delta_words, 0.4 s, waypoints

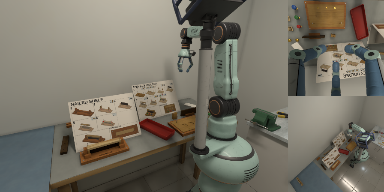R 287 224 1138, -6 99 -15, -100 -5 7, 46, tips 0 -32 146, 26 15 146, -26 15 146. Base. Camera 634, 0 35 94, 100 0 0

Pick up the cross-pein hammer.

R left 106 up 7 near 21 tipaway 1 ccw 24 open 8t500498501i504502501m495502501 B500500500
